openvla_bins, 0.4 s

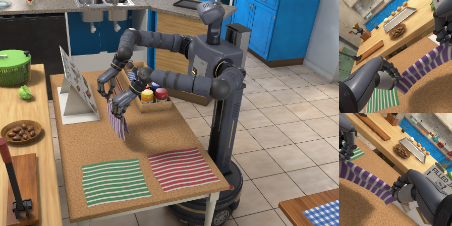R -299 -84 1740, -2 89 46, -87 21 -44, 0, tips 15 42 123, 20 55 125, 4 53 124, -12 50 122, -27 52 109. L -218 5 1605, -9 81 58, 93 -14 35, 0, tips 16 -46 121, 21 -58 125, 4 -55 124, -13 -52 122, -28 -54 109. Base. Camera 1035, 5 -85 -52

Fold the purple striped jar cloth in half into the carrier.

155 105 134 128 121 125 0 128 128 128 128 128 128 128 128 128 128 128 128 128 128 128 160 104 136 128 121 123 0 128 128 128 128 128 128 128 128 128 128 128 128 128 128 128 128 128 128
